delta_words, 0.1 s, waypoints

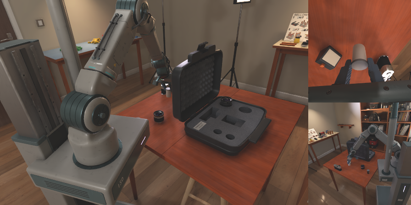R 52 500 1049, 20 91 37, -87 0 49, 33. Base. Camera 1342, -3 49 87, 100 7 0

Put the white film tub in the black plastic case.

R left 36 up 25 near 115 tipnear 1 cw 7 tipleft 1 close 4 B500500500
